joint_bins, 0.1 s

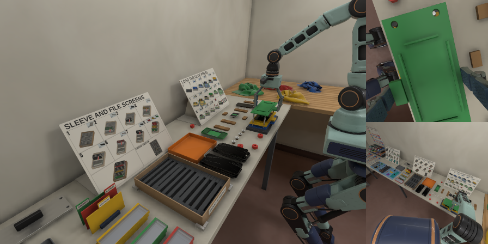R joints 38 9 37 123 -7 50 -87, 402 -22 930, 1 0 -100, 100 0 1, 111. Torso joints 280. Base. Camera 159 1088 1360, 55 -71 -44, -80 -59 -5

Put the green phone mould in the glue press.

128 129 128 129 127 127 129 189 128 128 128 128
